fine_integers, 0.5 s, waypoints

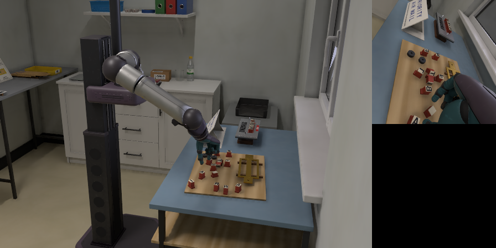R 491 -265 88, 1 0 -100, 40 92 0, 20, tips 15 22 124, 15 72 125, 6 43 74, -10 40 66, -22 40 59. Base. Camera 750 -1660 750, -22 91 -34, 97 24 1
49111,-26483,8783,6342,30707,48,2046,1501,2217,12400,1482,7198,12500,613,4329,7396,-965,3992,6566,-2154,3959,5946,0,0,0

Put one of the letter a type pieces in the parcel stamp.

48131,-28267,5579,5771,30917,-39,2027,1511,2139,12396,1465,7165,12497,653,4394,7467,-965,3994,6579,-2138,3961,5951,3,8,3
